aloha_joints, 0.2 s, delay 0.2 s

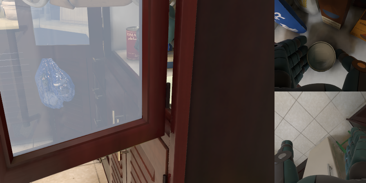R joints 50 12 50 14 -99 -84, 662 -242 967, 0 0 -100, 0 100 0, 156, tips 0 -96 181, 43 93 184, 14 93 184, -14 93 184, -43 93 184. L joints 25 32 67 -8 -90 158, 529 632 937, -1 63 -77, 96 -20 -18, 75, tips 0 54 180, 43 -46 183, 14 -46 183, -14 -46 183, -43 -46 183. Torso joints 666. Camera 861 -215 1172, -43 82 -38, 89 46 0
[0.429, 0.563, 1.166, -0.148, -1.573, 2.762, 0.48, 0.000, 0.054, 0.180, 0.043, -0.046, 0.183, 0.014, -0.046, 0.183, -0.014, -0.046, 0.183, -0.043, -0.046, 0.183, 0.881, 0.216, 0.873, 0.248, -1.725, -1.463, 1.00, 0.000, -0.096, 0.181, 0.043, 0.093, 0.184, 0.014, 0.093, 0.184, -0.014, 0.093, 0.184, -0.043, 0.093, 0.184, 0.666]

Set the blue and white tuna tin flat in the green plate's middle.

[0.442, 0.548, 1.211, -0.158, -1.602, 2.715, 0.38, 0.000, 0.034, 0.177, 0.043, -0.038, 0.183, 0.014, -0.038, 0.183, -0.014, -0.037, 0.182, -0.043, -0.038, 0.183, 0.881, 0.217, 0.874, 0.249, -1.725, -1.464, 1.00, 0.000, -0.096, 0.181, 0.043, 0.093, 0.184, 0.014, 0.093, 0.184, -0.014, 0.093, 0.184, -0.043, 0.093, 0.184, 0.666]
